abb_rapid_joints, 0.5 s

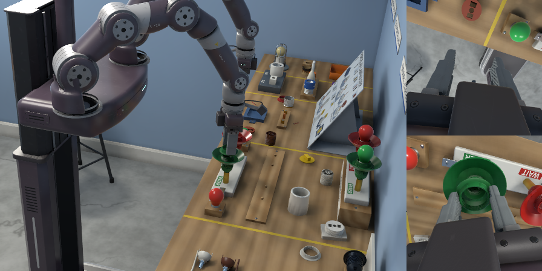R joints -36 46 24 77 0 34 -169, 430 75 951, 0 -1 -100, -41 91 -1, 44. L joints 38 33 28 86 0 32 -30, 391 447 989, 0 0 -100, 14 -99 0, 54. Torso joints 822. Base. Camera 690 -1415 1792, -20 86 -47, 97 25 5
T_ROB_R: MoveAbsJ [-35.5,45.6,23.6,77.1,-0.4,34.0,-168.7], vmax, fine, tool0;
T_ROB_R: g_MoveTo 44.3;
T_ROB_L: MoveAbsJ [37.9,33.4,27.9,86.3,0.0,32.4,-29.5], vmax, fine, tool0;
T_ROB_L: g_MoveTo 54.2;
Set_torso [822.5];
Set_base [0.0,0.0,0.0];

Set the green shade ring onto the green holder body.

T_ROB_R: MoveAbsJ [-35.7,47.8,24.0,75.8,-0.4,32.4,-168.6], vmax, fine, tool0;
T_ROB_R: g_MoveTo 40.7;
T_ROB_L: MoveAbsJ [37.9,33.5,27.9,86.2,0.0,32.4,-29.5], vmax, fine, tool0;
Set_base [0.0,0.2,0.0];
